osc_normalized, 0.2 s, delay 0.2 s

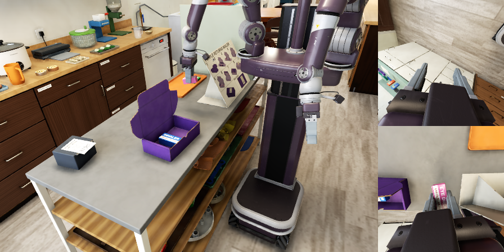R 230 -435 192, -3 -7 -100, -97 -22 4, 28. L 445 181 155, 41 26 -87, -89 -11 -45, 66. Base. Camera 1253 210 673, -71 -46 -53, -52 85 -5

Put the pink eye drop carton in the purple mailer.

[0.276, 0.158, -0.072, -0.059, -0.008, -0.035, 0.56, 0.002, 0.001, -0.001, 0.000, 0.000, 0.000, -0.41, 0.000, 0.000, 0.000]
